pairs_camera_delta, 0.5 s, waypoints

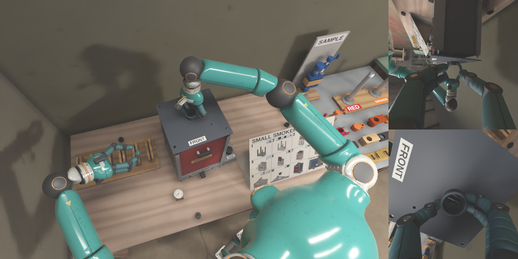R -10 -64 889, -1 51 86, -80 -52 30, 40, tips 0 -29 145, 12 29 146, -12 28 146. L -210 76 774, 69 -32 65, -66 -65 37, 20, tips 0 20 146, 12 -18 147, -12 -18 147. Base. Camera 1109, 1 -51 -86

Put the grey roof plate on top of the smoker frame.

R: position x=+1 y=+0 z=+4 rotation rx=-1.4 ry=-1.4 rz=+0.2 grip=-15 thumb thumb_x=+0 thumb_y=+34 thumb_z=-16 index index_x=+0 index_y=-28 index_z=-9 middle middle_x=+0 middle_y=-28 middle_z=-10 | L: position x=+0 y=+0 z=-1 grip=+1 thumb thumb_x=+0 thumb_y=+0 thumb_z=-1 index index_x=+0 index_y=+0 index_z=+0 middle middle_x=+0 middle_y=+0 middle_z=+0 | base forward=+0 left=+0 turn_left=+0.0
